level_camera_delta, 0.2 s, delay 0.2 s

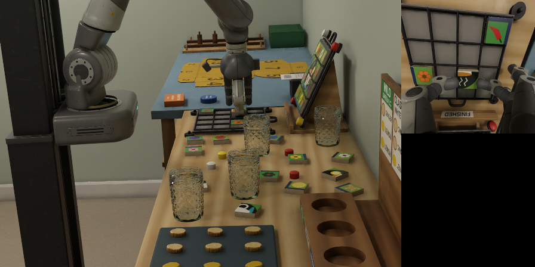R 86 527 1931, 1 100 5, 5 -5 100, 35, tips 0 -31 158, 30 95 176, 0 28 161, -30 95 176. Base. Camera 563, -2 30 96, 100 6 0

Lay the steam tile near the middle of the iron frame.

R499510500499499500485t500511494i500500500m500481491r500500500
